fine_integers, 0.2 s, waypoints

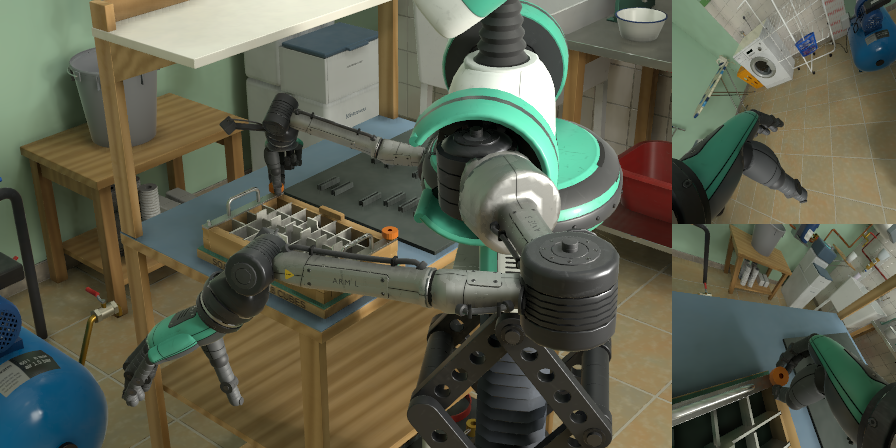R 490 -474 893, 1 1 -100, 27 -96 -1, 23, tips 14 26 124, 23 65 125, 6 63 125, -9 40 59, -21 40 53. L 335 449 1069, 0 0 -100, -100 0 0, 96, tips 15 12 123, 21 -106 124, 4 -106 125, -13 -107 122, -28 -104 102. Base. Camera -84 1411 1833, 21 -86 -47, -98 -22 -3
48976,-47419,89273,-31023,-4266,-146,2251,1351,2635,12422,2333,6463,12504,571,6310,12473,-945,3985,5891,-2119,3993,5337,33539,44926,106926,-22202,22193,-53,9600,1509,1201,12308,2106,-10567,12423,400,-10621,12529,-1251,-10689,12154,-2811,-10441,10220,0,0,0

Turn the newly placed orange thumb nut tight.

49212,-47313,89399,-31335,-1969,64,2415,1385,2555,12419,2340,6607,12505,571,6461,12483,-946,3987,6007,-2079,3969,5374,33610,44920,106902,-22207,22200,-52,9600,1509,1201,12308,2106,-10567,12423,400,-10621,12530,-1251,-10689,12154,-2811,-10441,10220,-4,-13,2
